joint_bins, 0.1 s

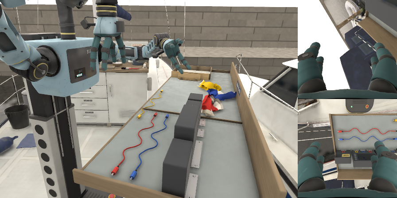R joints -21 134 56 109 -43 97 142, 364 -193 383, 0 0 -100, 0 100 0, 112, tips 19 -66 131, 19 66 131, -19 66 131, -19 -66 131. L joints 69 58 -53 117 84 -36 -25, 548 72 373, 59 -77 -25, 25 46 -85, 112, tips 19 66 131, 19 -66 131, -19 -66 131, -19 66 131. Torso joints 713. Base. Camera 680 -744 493, -29 89 -35, 95 32 1

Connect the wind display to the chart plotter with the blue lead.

128 128 128 128 128 128 128 255 128 128 128 128 128 128 128 128 128 128 128 128 131 126 127 130 133 99 129 255 128 128 128 128 128 128 128 128 128 128 128 128 128 128 128 128
